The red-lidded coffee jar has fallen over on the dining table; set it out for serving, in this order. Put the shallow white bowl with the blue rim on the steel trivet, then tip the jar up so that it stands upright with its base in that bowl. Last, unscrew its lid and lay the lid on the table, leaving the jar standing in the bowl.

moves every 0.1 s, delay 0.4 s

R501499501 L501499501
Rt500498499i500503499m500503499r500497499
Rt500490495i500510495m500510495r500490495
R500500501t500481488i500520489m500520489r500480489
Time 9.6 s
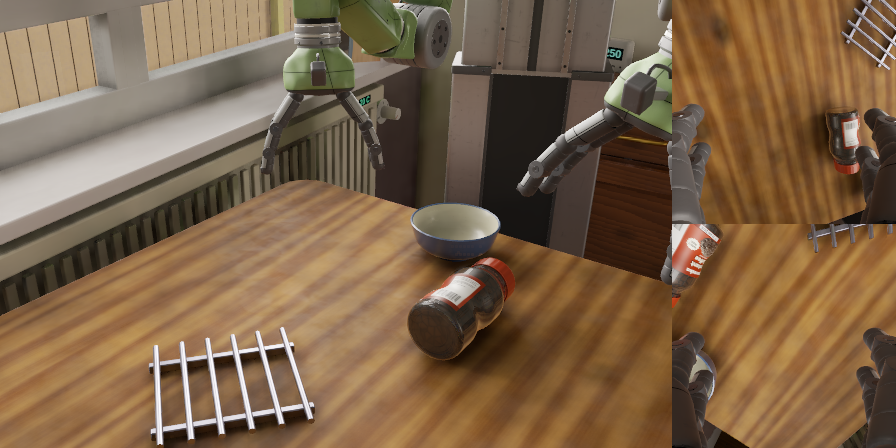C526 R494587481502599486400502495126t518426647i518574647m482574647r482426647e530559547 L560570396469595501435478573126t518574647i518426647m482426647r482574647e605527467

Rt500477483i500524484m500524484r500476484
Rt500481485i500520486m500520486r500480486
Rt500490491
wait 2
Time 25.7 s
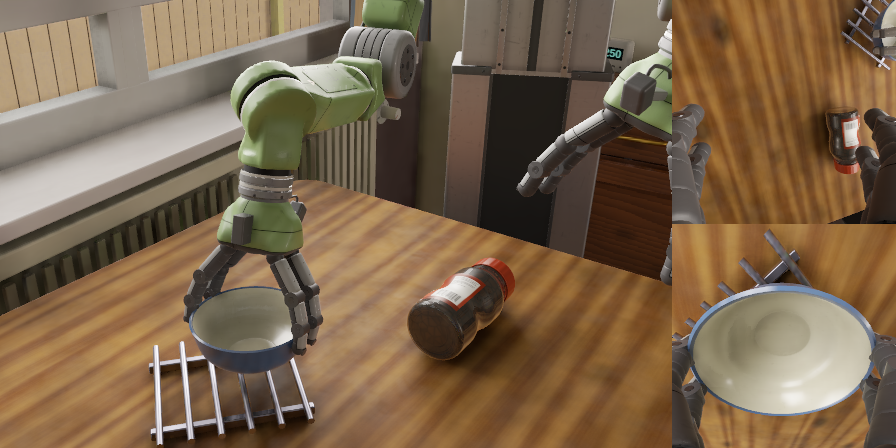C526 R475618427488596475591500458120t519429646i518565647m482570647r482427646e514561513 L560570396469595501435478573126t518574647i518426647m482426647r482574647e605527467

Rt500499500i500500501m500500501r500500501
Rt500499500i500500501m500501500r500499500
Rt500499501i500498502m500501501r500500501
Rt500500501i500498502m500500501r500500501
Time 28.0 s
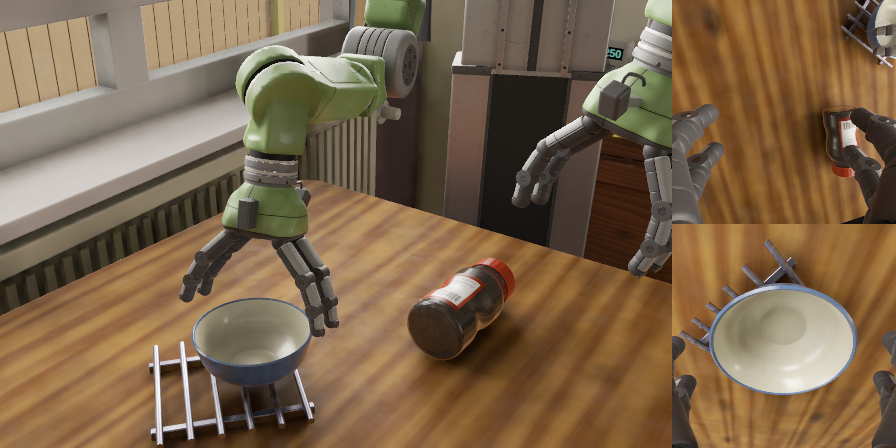C526 R477609430489596474592500460126t518414639i518585639m482585640r482414639e515562516 L557576406471596497433482572105t518561648i518441649m482441649r482559649e605535477

R491455533497488501500t500507502i500488503m500488503r500512503 L489526545496496498500
R490456533497488500500t500504500i500488501m500490501r500510501 L489526545497496498500
R490457532497488500500t500503500i500488500m500488500r500512500 L489527546497496498500t500501500
R492464528498490501500t500503500i500489500m500489500r500512500 L489526545496496498500
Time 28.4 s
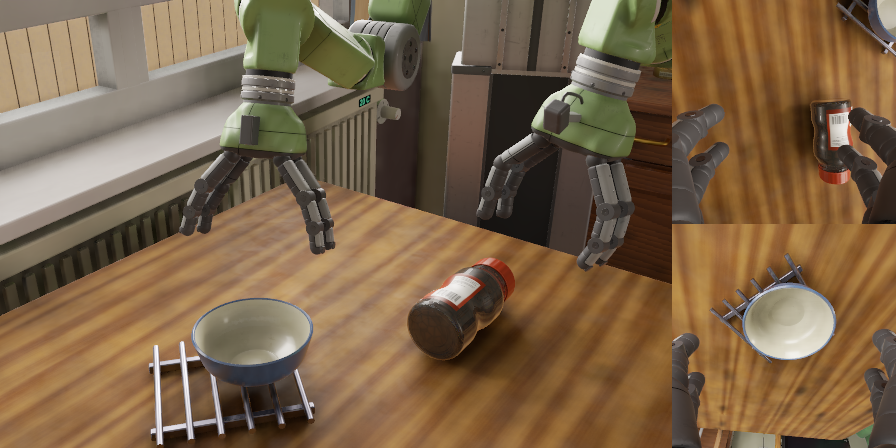C526 R475589440492594467597499474126t518427646i518576645m482575646r482425646e516560522 L552586425475596489428489568098t518558647i518445648m482445648r482555648e608547495

R494471522499492501500t500506500i500488500m500489500r500512500 L489524542496497498500
R496480515499494500500t500510500i500488500m500489500r500511500 L491521537497497498500
R498487509t500510500i500495500m500496500r500505500 L494516529498497499500
R499494505500498500500t500510500i500495500m500495500r500505500 L496511520499498499500
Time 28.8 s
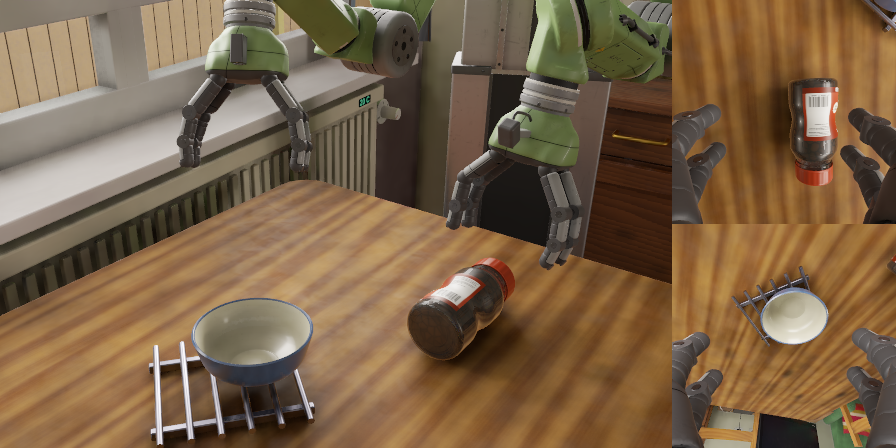C526 R472572453497592462600500490113t518432647i518561647m482561647r482440647e514556527 L548597443479596482423495564105t518561646i518440647m482440647r482560647e613554510

R500498502t500509500m500497500 L497507512
Rt500502500i500495500m500495500r500505500 L499503506499500500500
Rt500512500i500476498m500476498r500524498
Rt500501500i500500499m500499500r500499500
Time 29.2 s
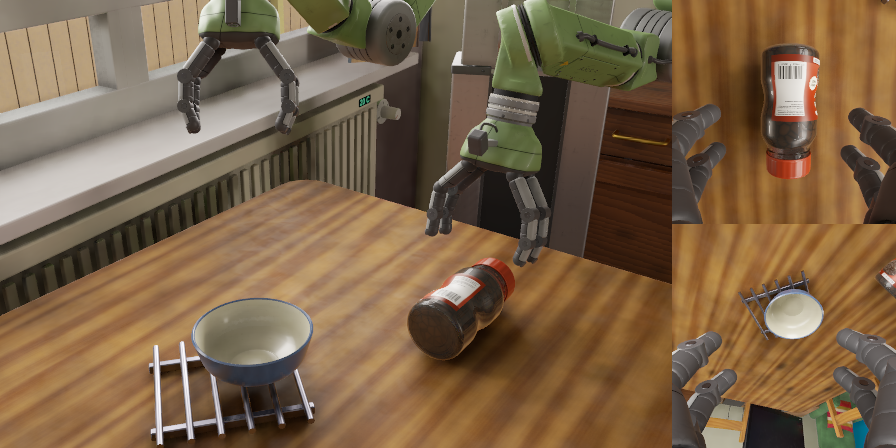C526 R470565457499592461600500496093t518442647i518551647m482552647r482449647e514553528 L545604455482596477421499561105t518561647i518440647m482440647r482560647e616556515

Rt500508500i500494500m500493500r500506500
Rt500498499i500512500m500511500r500488500
Rr500493500
Ri500507500
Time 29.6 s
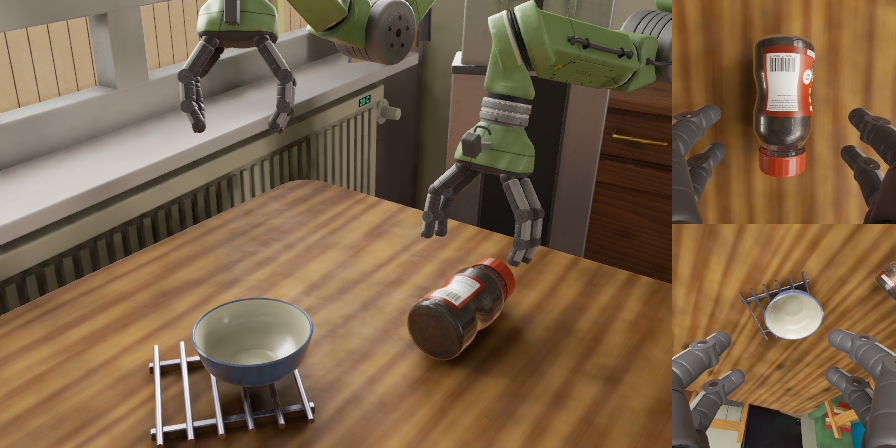C526 R470566457499592461600500496067t518453647i518537646m482538646r482463646e513553528 L544605457482596476421500561105t518561647i518439647m482440647r482560647e617557517

L501499502
hold
hold
hold
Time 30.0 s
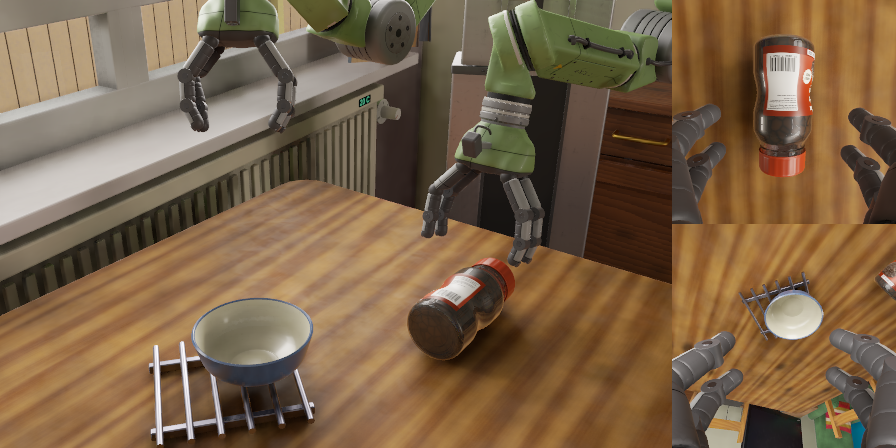C526 R470566457499592461600500496080t518452646i518548646m482547646r482452647e513553528 L544605457482596476421500561105t518561647i518439647m482440647r482560647e617557517

L501504499t500493500i500505500m500505500r500495500
L500509498i500509500m500509500r500491500
L498517496i500504500m500504500r500496500
L496525494i500504500m500504500r500496500
L495529493i500503500m500503500r500497500
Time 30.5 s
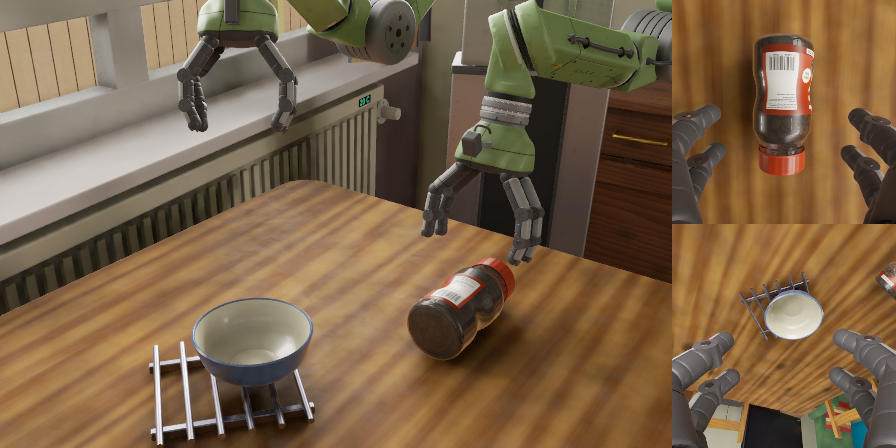C526 R470566457499592461600500496081t518451646i518548646m482548646r482451647e513553528 L544605457482596476421500561105t518561647i518439647m482439647r482560647e617557517

L495530493t500499500
L496525494t500497500
L497518496t500494500i500509500m500509500r500491500
L499512498t500499500i500501500m500501500r500499500
